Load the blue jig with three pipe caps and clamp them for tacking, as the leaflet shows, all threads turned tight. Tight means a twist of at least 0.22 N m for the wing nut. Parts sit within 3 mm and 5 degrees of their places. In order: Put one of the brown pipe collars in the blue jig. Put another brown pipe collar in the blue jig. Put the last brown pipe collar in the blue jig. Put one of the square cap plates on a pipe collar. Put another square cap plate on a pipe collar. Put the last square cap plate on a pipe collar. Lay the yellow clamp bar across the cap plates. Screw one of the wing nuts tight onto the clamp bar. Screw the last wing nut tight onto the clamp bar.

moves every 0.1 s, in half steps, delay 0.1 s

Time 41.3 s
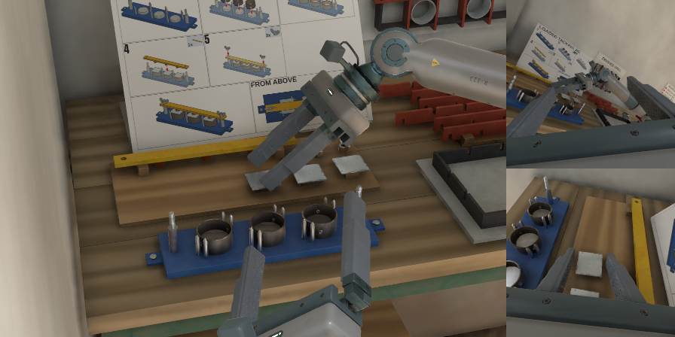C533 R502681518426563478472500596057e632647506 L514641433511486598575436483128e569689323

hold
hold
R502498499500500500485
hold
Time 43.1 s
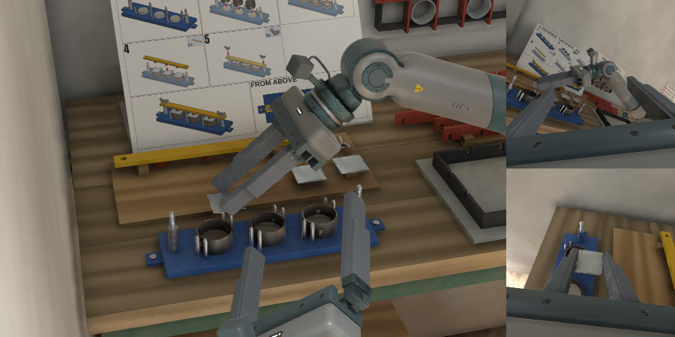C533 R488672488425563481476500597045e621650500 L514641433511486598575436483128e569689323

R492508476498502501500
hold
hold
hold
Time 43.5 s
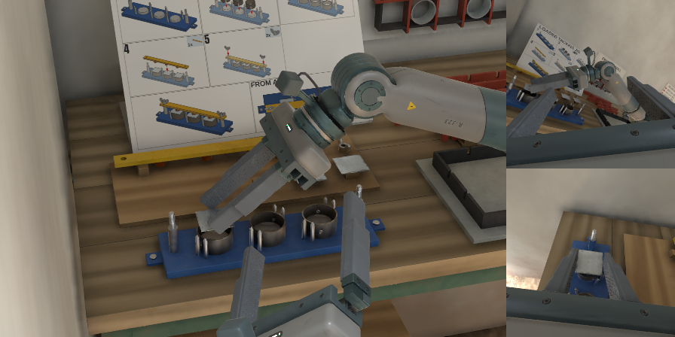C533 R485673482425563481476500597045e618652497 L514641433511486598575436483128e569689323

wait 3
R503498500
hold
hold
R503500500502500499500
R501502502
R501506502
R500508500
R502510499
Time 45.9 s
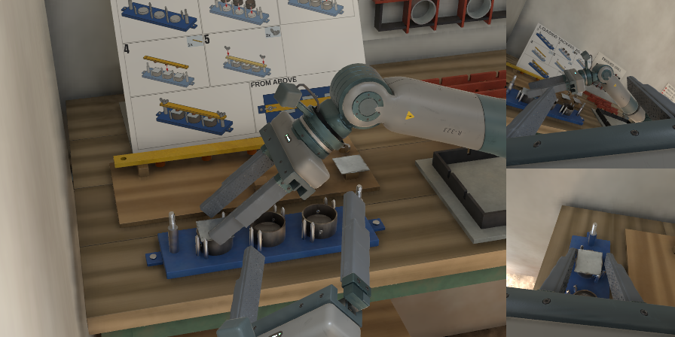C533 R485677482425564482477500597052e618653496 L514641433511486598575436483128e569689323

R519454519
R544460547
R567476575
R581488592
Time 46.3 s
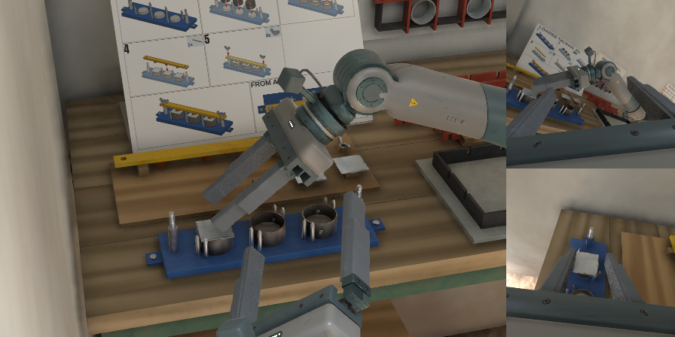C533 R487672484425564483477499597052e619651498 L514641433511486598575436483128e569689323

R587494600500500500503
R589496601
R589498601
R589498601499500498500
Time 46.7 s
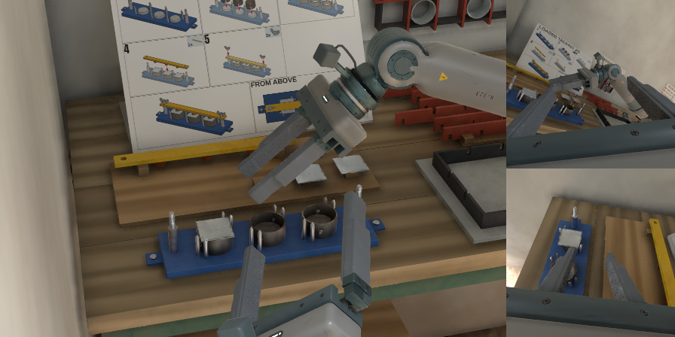C533 R500671499425564483477499597055e632649505 L514641433511486598575436483128e569689323

R587498600
R585498596
R570506580
R549522554
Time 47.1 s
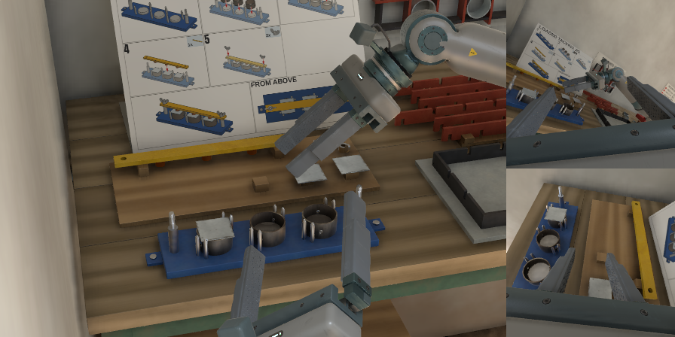C533 R513671515426564482477500597055e645645510 L514641433511486598575436483128e569689323

R526528528
R511524512
hold
hold
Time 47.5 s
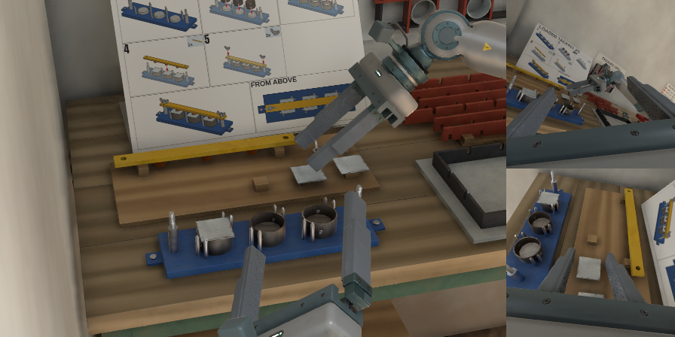C533 R519675522426564482477500597055e650645510 L514641433511486598575436483128e569689323

hold
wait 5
R498514497
R498528497502500499500
R498536497
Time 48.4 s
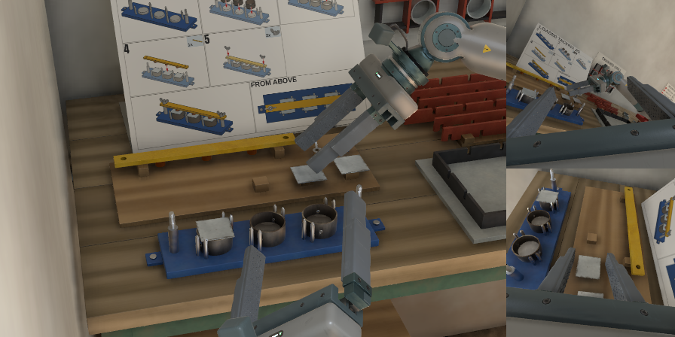C533 R519675522426564482477500597055e650645510 L514641433511486598575436483128e569689323

R499532498
R502520499
hold
hold
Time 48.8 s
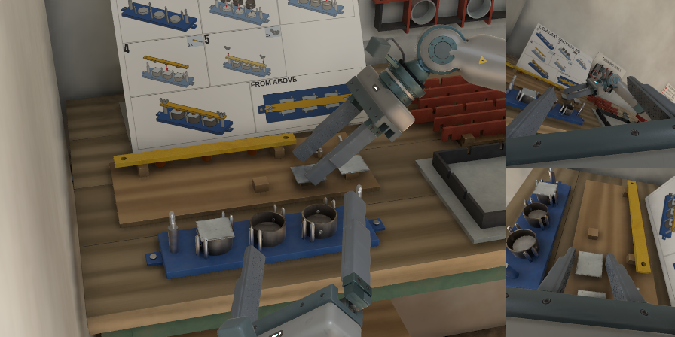C533 R519681522426565482477500597055e649647509 L514641433511486598575436483128e569689323

hold
R502498499500500500487
hold
hold
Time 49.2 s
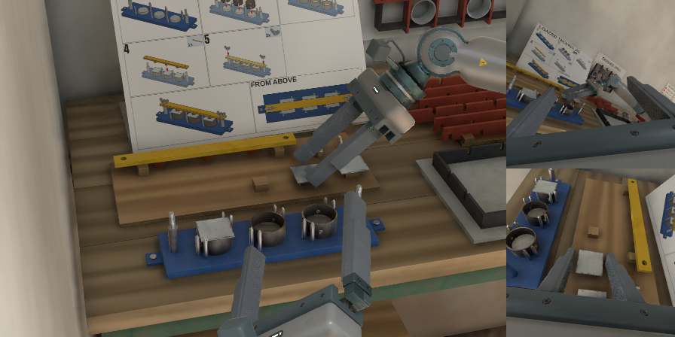C533 R519681522426565483477500597047e649647509 L514641433511486598575436483128e569689323

hold
R499484496
R497460492500500500496
R486444468e486492505
R471446432
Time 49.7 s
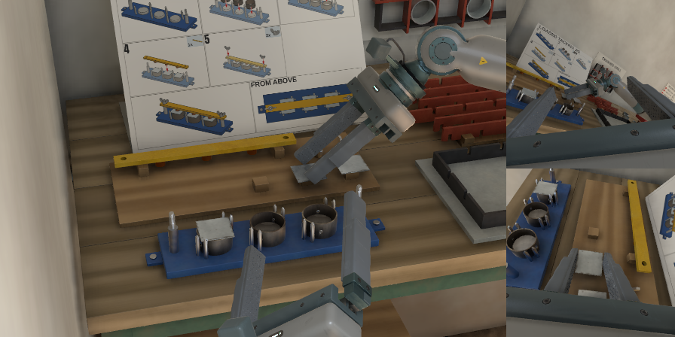C533 R519680522426565482477500597045e649647509 L514641433511486598575436483128e569689323

R456460396
R447474376
R444482365
R443486364
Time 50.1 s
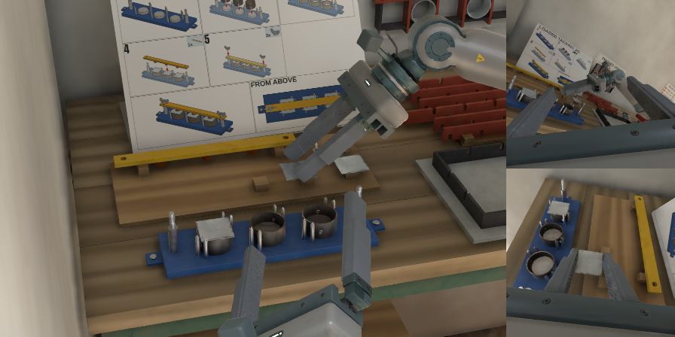C533 R513673509426565483477500597045e645648508 L514641433511486598575436483128e569689323

R449492376
R461504402500498503500
R475512434
hold
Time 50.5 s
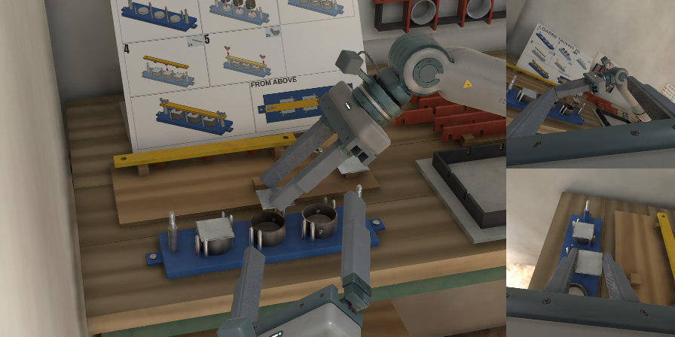C533 R505672490426565483477500597045e636652504 L514641433511486598575436483128e569689323

R495504484
hold
hold
hold
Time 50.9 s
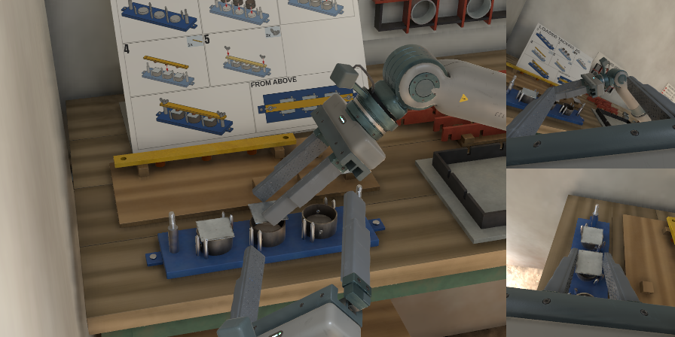C533 R503673486426564482476500597045e635653502 L514641433511486598575436483128e569689323

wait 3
R503498500
hold
hold
R502500499500502500500
R500504500499502498500
R500508500
R500510500
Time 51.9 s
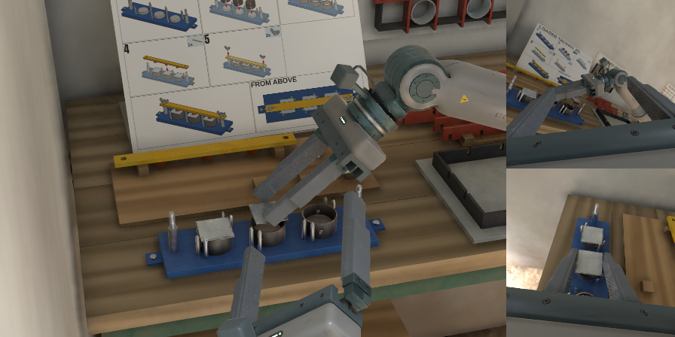C533 R503674486426565482477500597045e635654502 L514641433511486598575436483128e569689323

R502510499
R502510499
R502510499
R502512499
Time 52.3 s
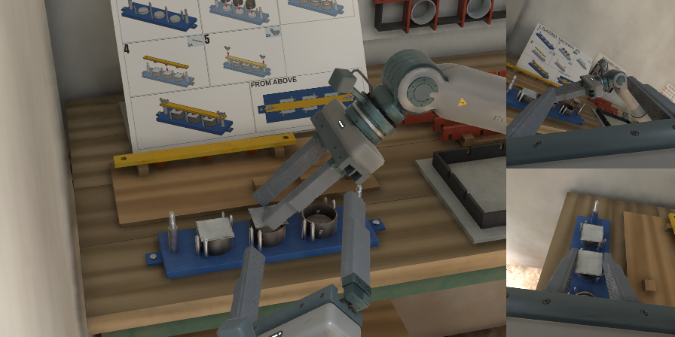C533 R503675486426565482477501597045e635654501 L514641433511486598575436483128e569689323

hold
R502506499
hold
hold
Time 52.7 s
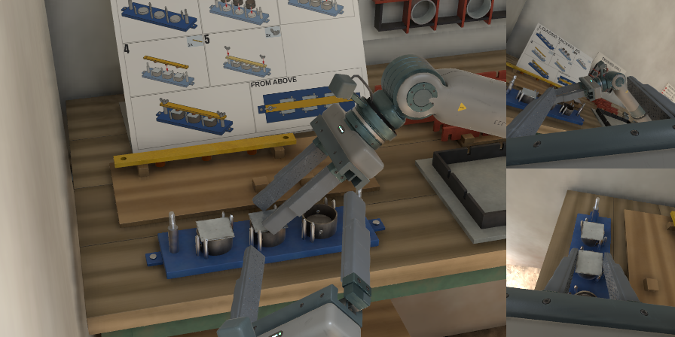C533 R503677486426565482477500597045e635655501 L514641433511486598575436483128e569689323

R502500499502502499510
R502500499502502499507
hold
R500498500500500500500
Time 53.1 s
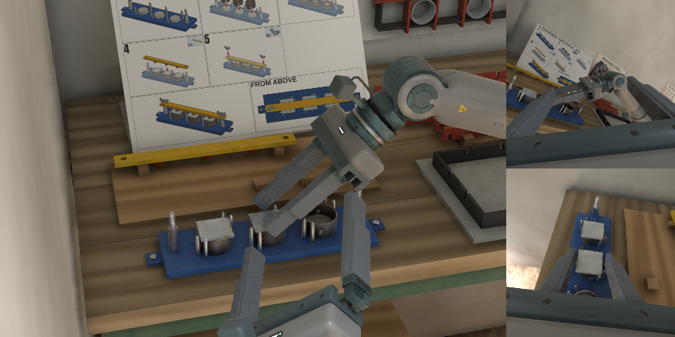C533 R503678486426565483478500597052e635655500 L514641433511486598575436483128e569689323

R503484500
R504464502
R518452521
R541460549
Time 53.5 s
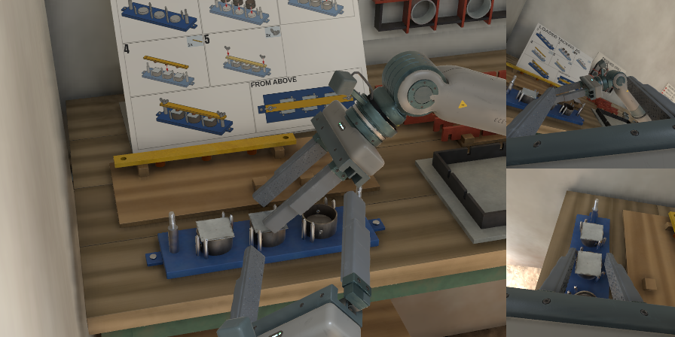C533 R503675487426565483478500597052e635654501 L514641433511486598575436483128e568689323

R565476579500498500500
R578488597
R584494605500498500503
R585498606
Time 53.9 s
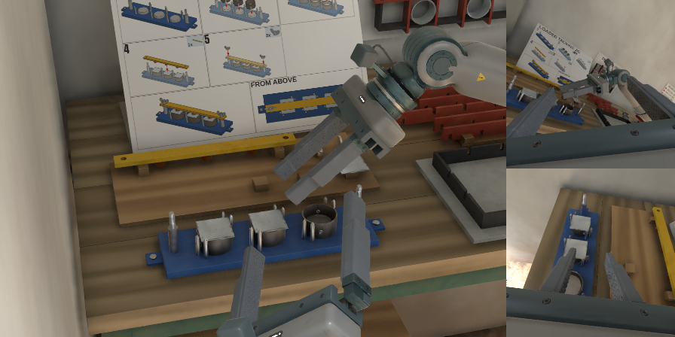C533 R512671498426565482477500597052e642650506 L514641433511486598575436483128e568689323

R585498606502498499500
R585498606
R584498605500496500500
R580498603
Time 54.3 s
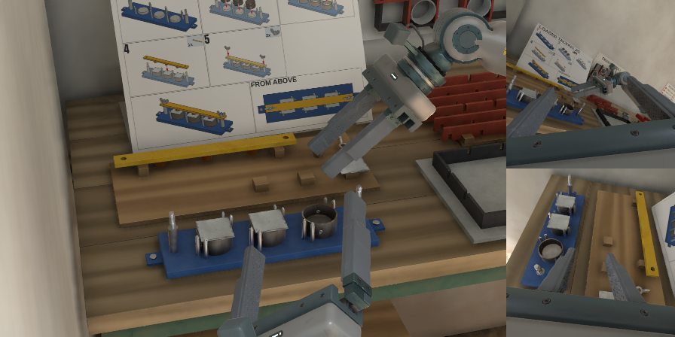C533 R525671515427566482476500597055e655646510 L514641433511486598575436483128e568689323

R567506585
R547520557
R527528530502500499500
R511522512
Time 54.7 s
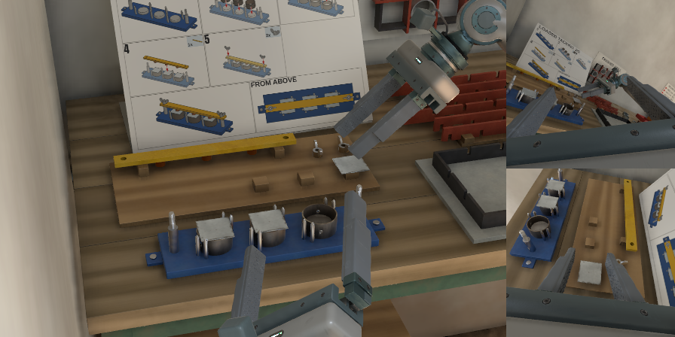C533 R536673527427565480475500597055e663642512 L514641433511486598575436483128e568689323

hold
hold
hold
hold
hold
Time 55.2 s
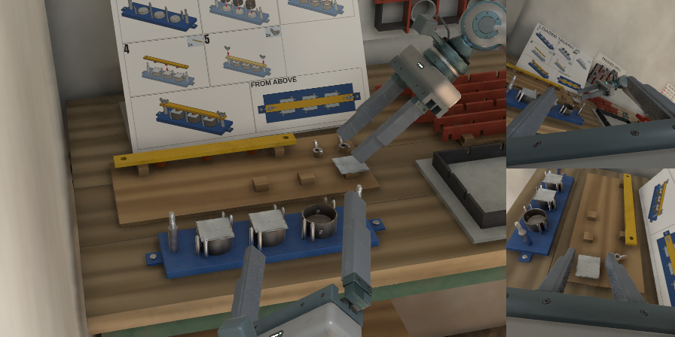C533 R536675528427566481475500597055e664643512 L514641433511486598575436483128e568689323

hold
R499498496
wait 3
R499514498
R499530498
R499538498
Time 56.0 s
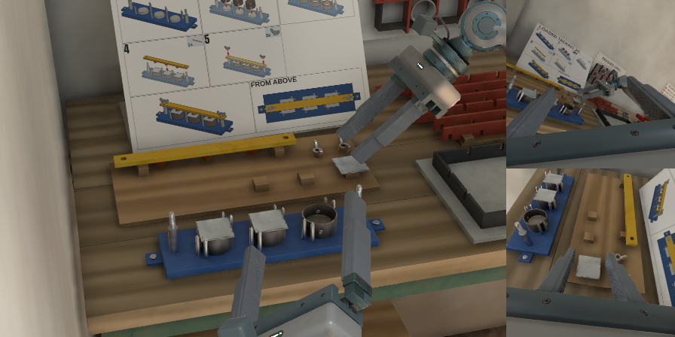C533 R536676528427566481475500597055e664643511 L514641433511486598575436483128e569689323

R499532498
R499520498
hold
hold
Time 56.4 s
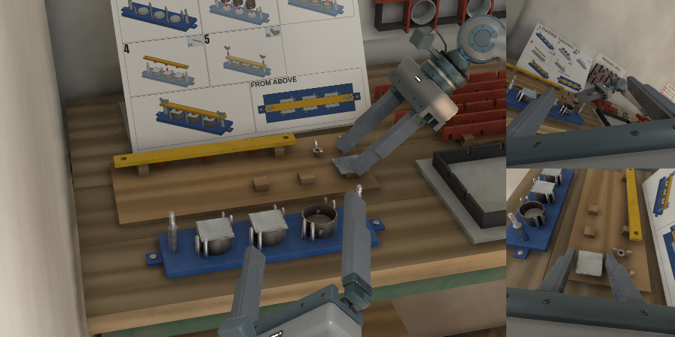C533 R536681528427566481475500597055e664645510 L514641433511486598575436483128e569689323

hold
R502498499500500500487
hold
hold
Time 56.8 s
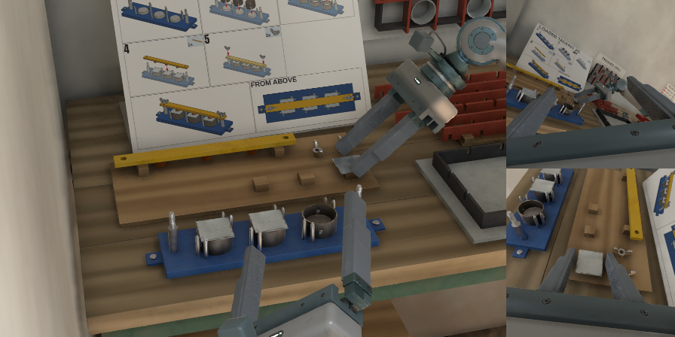C533 R536682528427566481475500597045e664645510 L514641433511486598575436483128e569689323

hold
R500492497500500500496
R498468494
R495444486
R483434453
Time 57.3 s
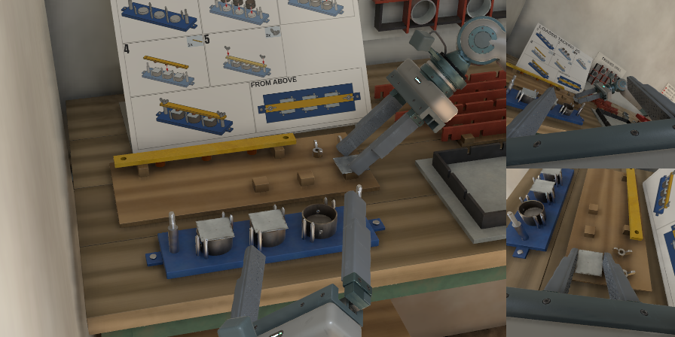C533 R536681528427566481475500597045e664645510 L514641433511486598575436483128e569689323

R469442414500502500500
R456462379e470518490
R449478362
R446490354
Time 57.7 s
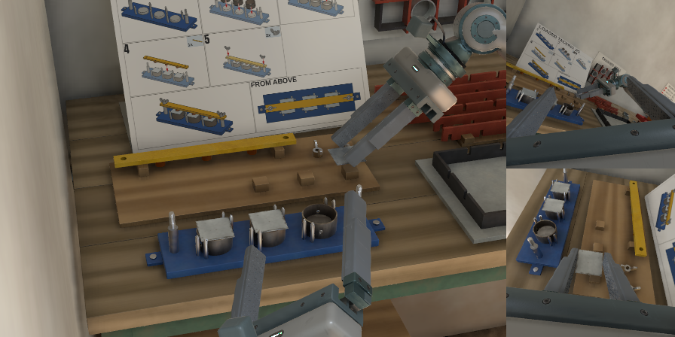C533 R532672518427566482476500597045e662644511 L514641433511486598575436483128e569689323

R447496356
R456506379
R469514409500502500500
R482514444
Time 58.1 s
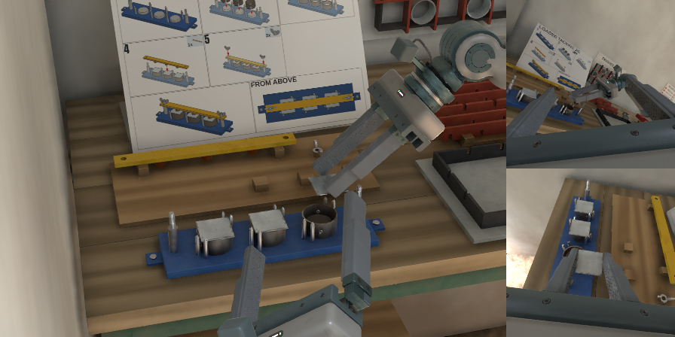C533 R524671497427566482476500597045e655650507 L514641433511486598575436483128e569689323

hold
R497502490
hold
hold
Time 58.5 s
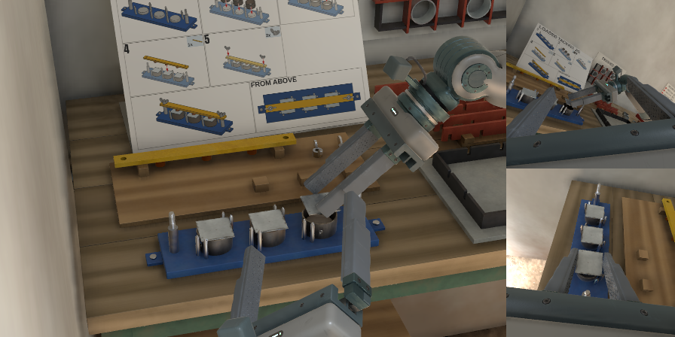C533 R521673490427566483477500597045e652653505 L514641433511486598575436483128e569689323

hold
hold
hold
hold
R503498500
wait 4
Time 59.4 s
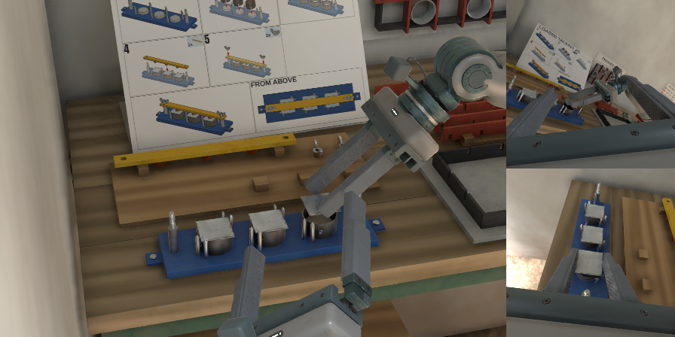C533 R521673491427566482477500597045e652653505 L514641433511486598575436483128e569689323

R500502497
R499506498
R499510498
R499510498
R500510497
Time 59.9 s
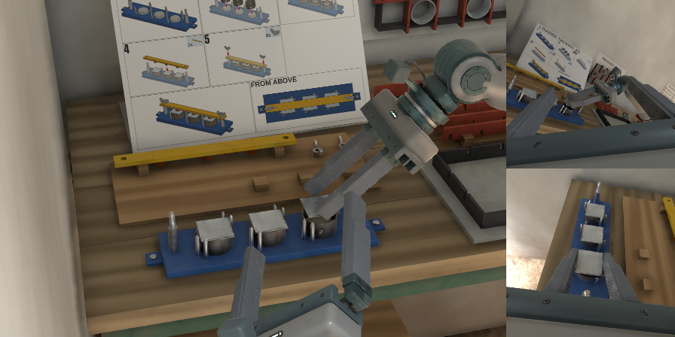C533 R521675490427566482477500597045e652653505 L514641433511486598575436483128e569689323

R502510499
R502512499
R502512499
hold
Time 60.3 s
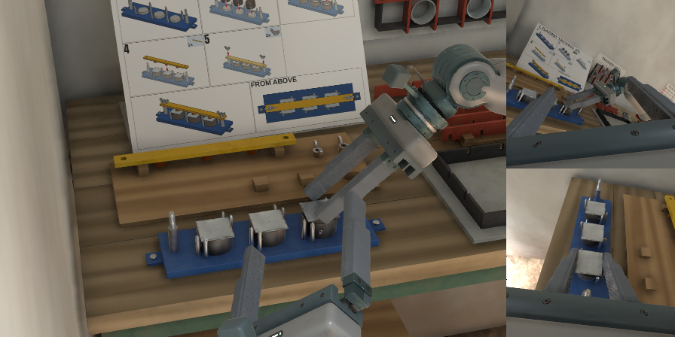C533 R521676490427566482477500597045e652654504 L514641433511486598575436483128e569689323

hold
hold
R502500499500500500510
R502500499500500500507
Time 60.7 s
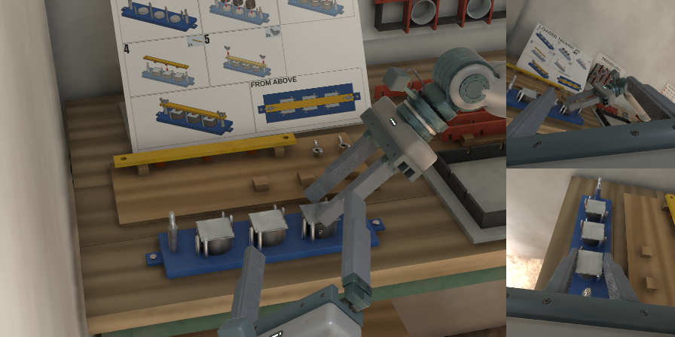C533 R521677490427566482477500597047e652654504 L514641433511486598575436483128e569689323

R500496500
R497474502
R488454511501500502497
R464454539
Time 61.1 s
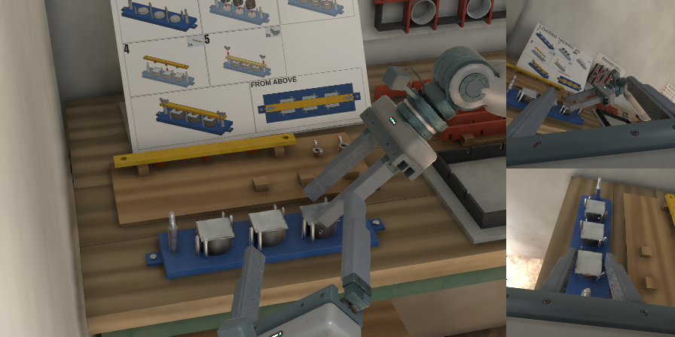C533 R521676491427566482477500597049e652654504 L514641433511486598575436483128e569689323

R436468569500500503497
R415484594
R405492604498500504500
R404494609499500506500
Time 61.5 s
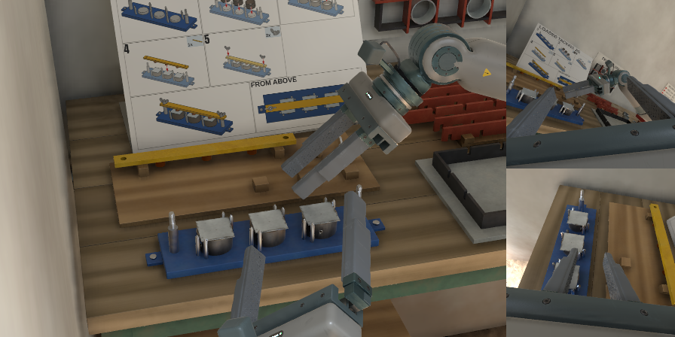C533 R512672501426565482476500597046e645650507 L514641433511486598575436483128e569689323

R404496609499502506495
R404496609500502507500
R403496608
R403496608501502504500
